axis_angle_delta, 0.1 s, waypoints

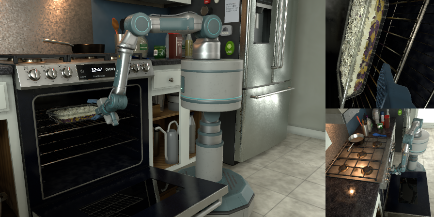R 647 103 349, 64 -62 -46, -33 32 -89, 81. Camera 247 1567 704, 2 -98 -21, -100 -2 -1

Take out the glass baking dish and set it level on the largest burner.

position: 5.1 -4.9 -1.5; rotation: 0.34 -0.25 -0.91 0.5; gripper: 7.6
